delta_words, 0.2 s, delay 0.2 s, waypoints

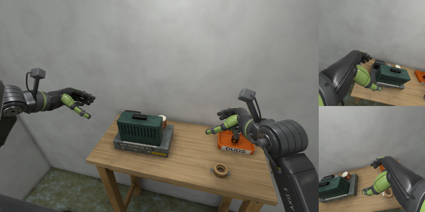R 172 371 420, -60 64 47, 62 1 78, 80, tips 15 -1 125, 24 95 126, 7 94 126, -10 40 66, -22 39 60. L -263 350 504, 73 66 15, 19 1 -98, 92, tips 15 7 124, 21 -100 125, 4 -100 125, -13 -101 122, -28 -100 105. Base. Camera 1443, -2 58 82, 100 3 0

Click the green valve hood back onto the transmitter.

R right 1 down 1 away 1 close 1t500501500i500500500m500500500r500501499l500500500 L left 1 up 1 tipaway 0t500500500i500500500m500500500r500500500l500500500 B500500500
